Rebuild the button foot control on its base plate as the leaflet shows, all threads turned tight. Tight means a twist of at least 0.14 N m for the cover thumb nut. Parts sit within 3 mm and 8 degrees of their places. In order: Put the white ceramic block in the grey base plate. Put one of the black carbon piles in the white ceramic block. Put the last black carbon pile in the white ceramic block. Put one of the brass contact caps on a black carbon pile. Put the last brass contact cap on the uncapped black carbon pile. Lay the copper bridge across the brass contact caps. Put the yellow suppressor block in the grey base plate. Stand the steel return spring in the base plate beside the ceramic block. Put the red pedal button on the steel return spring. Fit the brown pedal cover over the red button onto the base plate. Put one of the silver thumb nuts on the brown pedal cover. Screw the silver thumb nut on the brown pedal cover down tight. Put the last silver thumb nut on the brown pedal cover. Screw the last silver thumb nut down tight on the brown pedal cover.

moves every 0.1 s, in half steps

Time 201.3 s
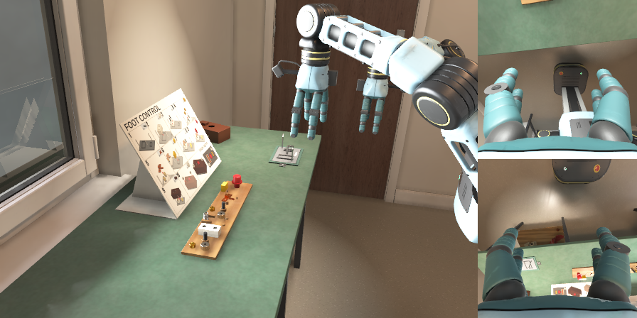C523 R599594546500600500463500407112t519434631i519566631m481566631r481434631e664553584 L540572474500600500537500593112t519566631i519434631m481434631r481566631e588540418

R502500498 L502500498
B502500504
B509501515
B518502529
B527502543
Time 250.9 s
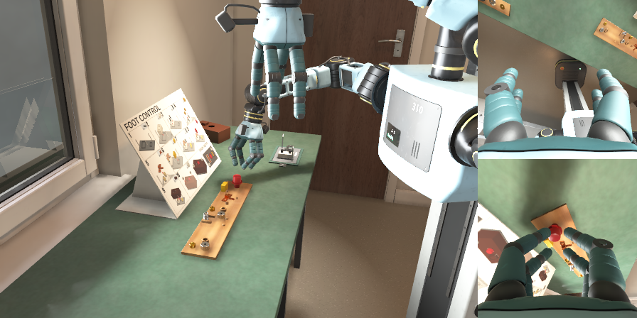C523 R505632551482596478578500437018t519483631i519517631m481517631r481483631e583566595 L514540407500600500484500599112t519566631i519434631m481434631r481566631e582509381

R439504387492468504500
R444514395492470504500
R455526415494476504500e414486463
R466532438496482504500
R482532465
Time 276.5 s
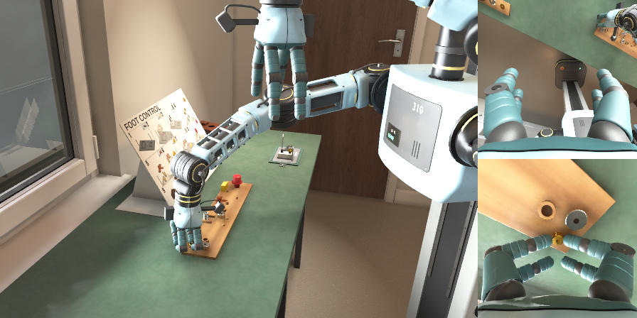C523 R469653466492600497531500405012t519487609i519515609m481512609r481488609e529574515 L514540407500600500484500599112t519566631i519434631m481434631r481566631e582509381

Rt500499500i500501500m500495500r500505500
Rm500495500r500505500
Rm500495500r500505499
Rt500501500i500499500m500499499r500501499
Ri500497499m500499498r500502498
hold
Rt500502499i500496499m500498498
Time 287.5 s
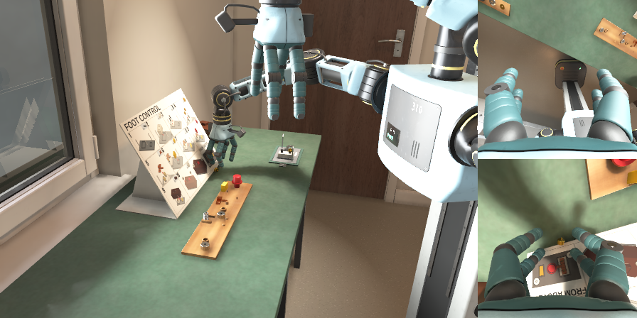C523 R488641581501600500444500417042t519471631i519529631m481529631r481471631e561561586 L514540407500600500484500599112t519566631i519434631m481434631r481566631e582509381

R502500498500500502500
hold
R502498500
R502498500
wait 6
Rt500504500i500496500m500496500r500504500
Ri500497500m500497500r500503500
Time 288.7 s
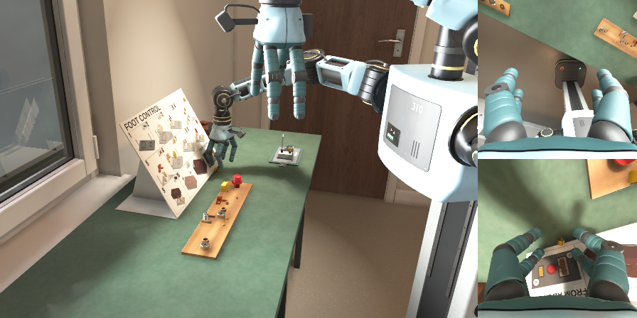C523 R488641581500600500444500417043t519471631i519530631m481530631r481471631e561561586 L514540407500600500484500599112t519566631i519434631m481434631r481566631e582509381

Ri500493499m500493499r500507499
Rt500504500i500495500m500492500r500505500
Rt500504500m500496500
Rt500504501i500496501m500496501r500504501
Rt500504500i500496500m500496500r500504500
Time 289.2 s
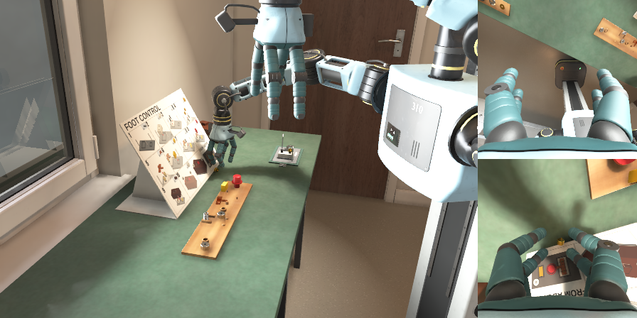C523 R488641581500600500444500417030t519477631i519523631m481522631r481477631e561561586 L514540407500600500484500599112t519566631i519434631m481434631r481566631e582509381

Rt500504500i500496500m500496500r500504500
Rt500504499i500495499m500495499r500505499
Rt500502500i500498500m500499500r500502500
Rt500503499i500496499m500496499r500504499
R502502496t500499500i500501500m500501500r500499500
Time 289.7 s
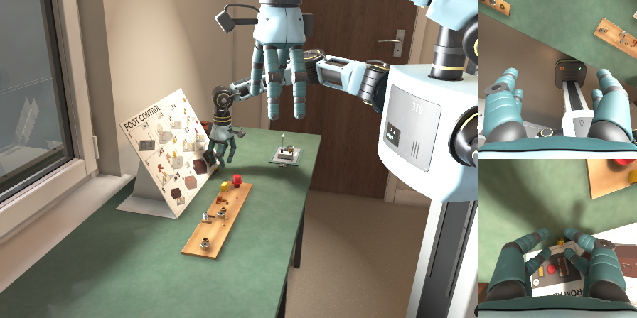C523 R488641581500600500444500417020t519482631i519518630m481517630r481482630e561561586 L514540407500600500484500599112t519566631i519434631m481434631r481566631e582509381

R500506494500502500500t500500501i500500501r500500501
R500512492t500499501i500501501m500501501r500499501
R498514492500504500500
R500516492
R500518494
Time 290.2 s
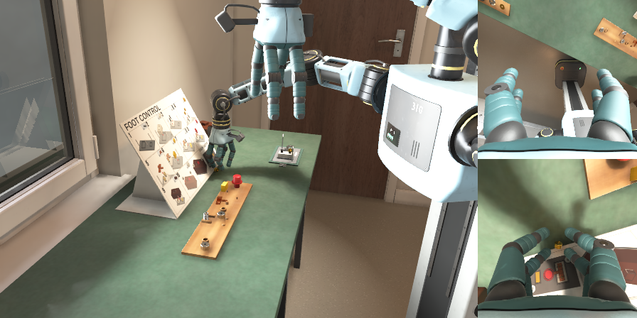C523 R487645580500600500443500418021t519481631i519519631m481518631r481481631e559562585 L514540407500600500484500599112t519566631i519434631m481434631r481566631e582509381

R502520496
R502520498
R502518500
R502516500
R502512500m500501500
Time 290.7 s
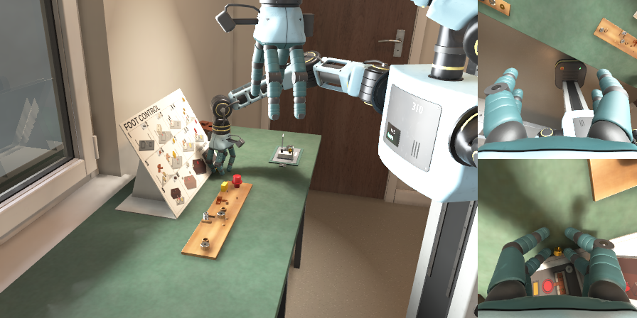C523 R488649580500600500443500418021t519481631i519519631m481518631r481481631e558563584 L514540407500600500484500599112t519566631i519434631m481434631r481566631e582509381

hold
hold
Rt500505500i500495500m500495500r500505500
Rt500506500r500506500
Ri500494500
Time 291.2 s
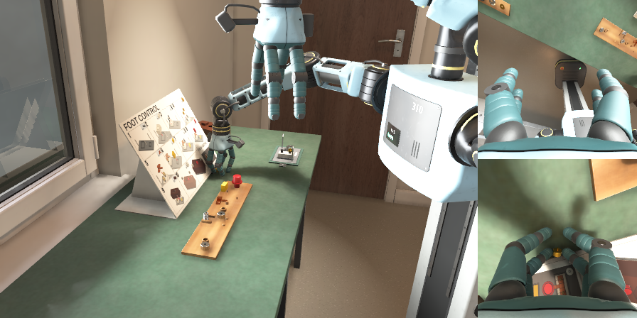C523 R487650580500600500443500418014t519486631i519515631m481515631r481485631e558563584 L514540407500600500484500599112t519566631i519434631m481434631r481566631e582509381

Rt500502499i500498499m500498499r500502499
Rt500503498i500494497m500494497r500506497
Rt500506497i500490495m500489495r500511495
Rm500489496r500512496
Rr500511496
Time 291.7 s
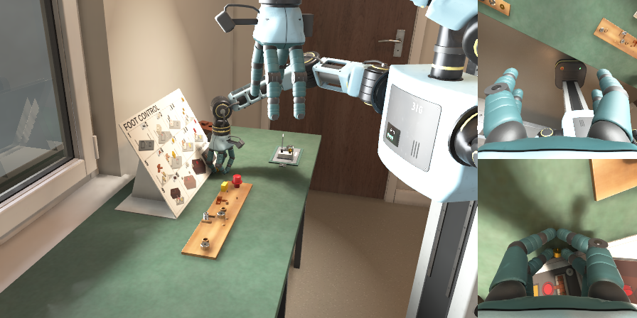C523 R487650580500600500443500418000t519492629i519506627m481513630r481487631e558563584 L514540407500600500484500599112t519566631i519434631m481434631r481566631e582509381

Ri500497499
hold
hold
hold
Rt500497501i500505502m500497499r500504499
hold
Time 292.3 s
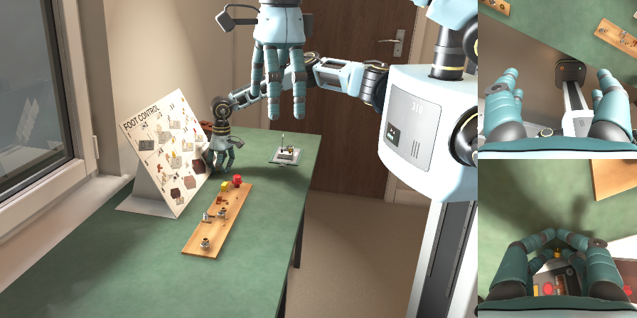C523 R487650580500600500443500418000t519491629i519507628m481513631r481486631e558563584 L514540407500600500484500599112t519566631i519434631m481434631r481566631e582509381

Rt500498501i500503501m500495498r500505498
Rt500503499i500496499m500490496r500510496
Ri500494498r500511496
Ri500495498m500490496
hold
hold
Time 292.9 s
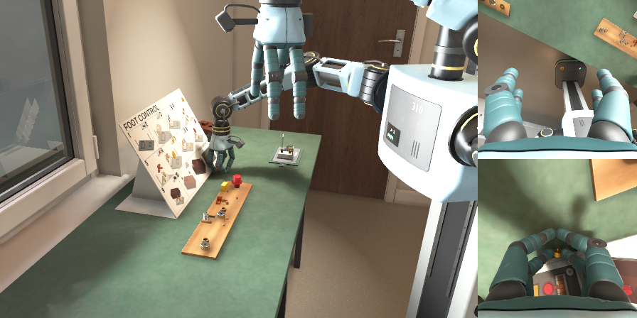C523 R487650580500600500443500418000t519492629i519506628m481513630r481487631e558563584 L514540407500600500484500599112t519566631i519434631m481434631r481566631e582509381

Rt500497501i500505502m500497499r500503499
hold
Rt500498501i500503501m500495499r500505498
Rt500503499i500496498m500490496r500510496
Ri500494498r500511496
Ri500495498m500490496
